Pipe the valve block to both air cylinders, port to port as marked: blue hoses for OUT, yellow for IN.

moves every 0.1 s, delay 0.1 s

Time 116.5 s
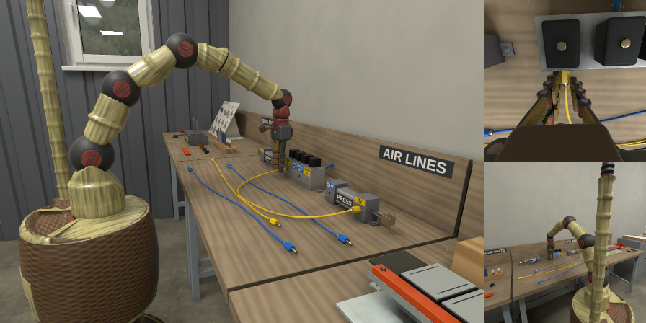C514 R539578531500600500532500405016e450469492

R511496504501500497500
R511495504501500497500
R512495504501500496500
R514494505
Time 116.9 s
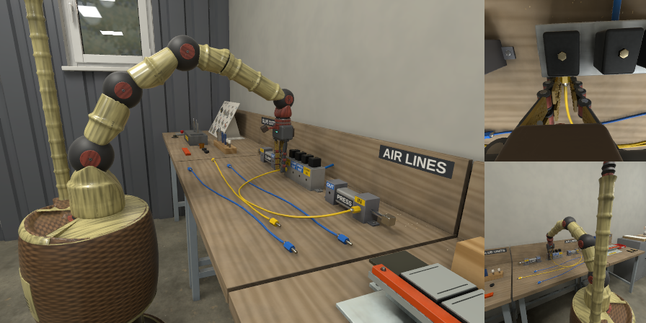C514 R541578531500600500532500405016e452471493

R514494505502500496500
R510494503
R506495502502501497500
R502497501501501498500
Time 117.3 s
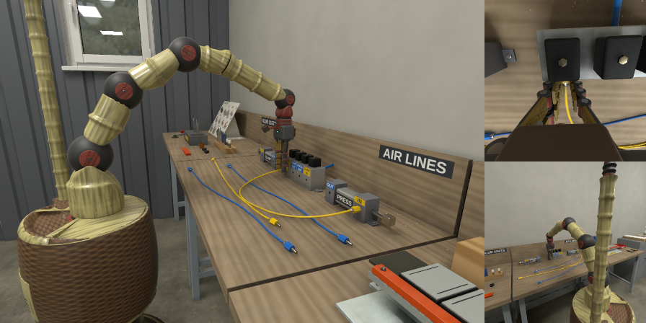C514 R542578532500600500532500405016e452471493

R498498499500501500500
R495499498
R495499498500501501500
R495499498
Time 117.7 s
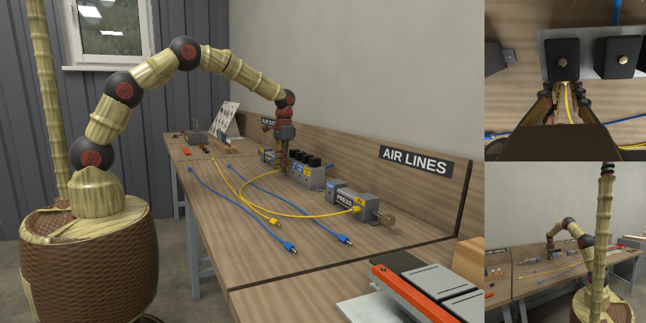C514 R542578532500600500532500405016e451470493

hold
hold
R498497499500500500500
hold
hold
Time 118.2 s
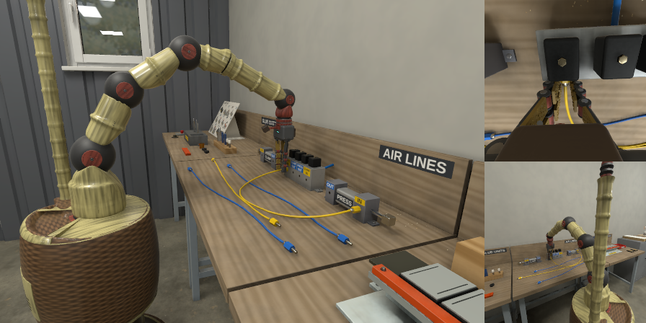C514 R542578532500600500531500405016e451470492

hold
R497497499500500500514
hold
hold
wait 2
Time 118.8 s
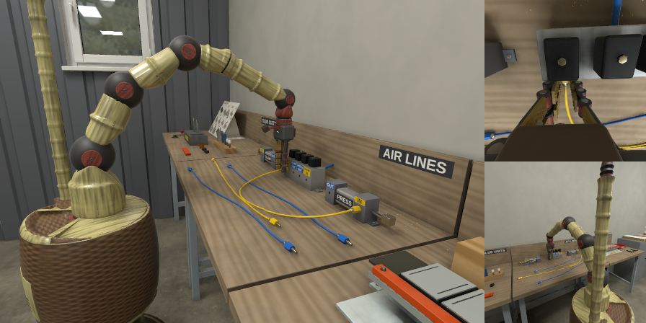C514 R541578532500600500532500405021e451470492

hold
hold
hold
hold
